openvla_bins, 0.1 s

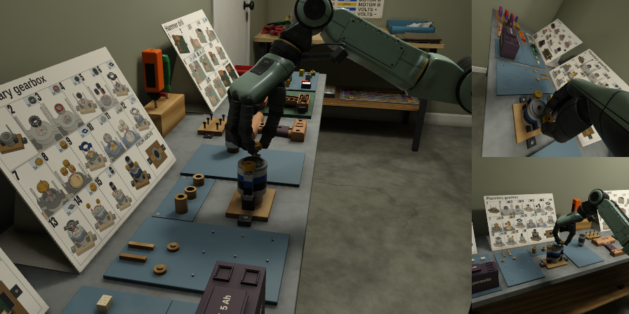R 40 -30 844, -4 91 42, -84 20 -50, 16, tips 20 39 149, 31 74 150, 8 73 150, -13 52 68. Camera 437, 0 -91 -42

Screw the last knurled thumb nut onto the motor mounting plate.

128 129 128 128 128 128 2 128 128 128 128 128 128 128 128 128 128 128 128
